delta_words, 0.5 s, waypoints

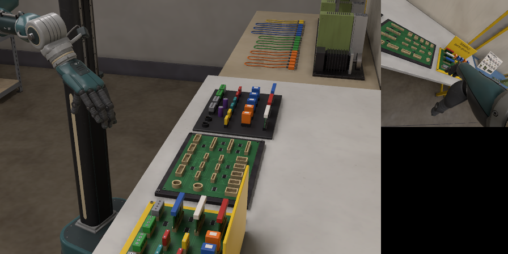R -236 498 1087, 0 100 0, 86 0 -51, 96, tips 15 -12 123, 21 106 124, 4 106 125, -13 107 122, -28 104 102. Base. Camera 697, 0 44 90, 100 0 0

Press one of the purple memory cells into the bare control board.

R right 0 tipaway 0 B512410583
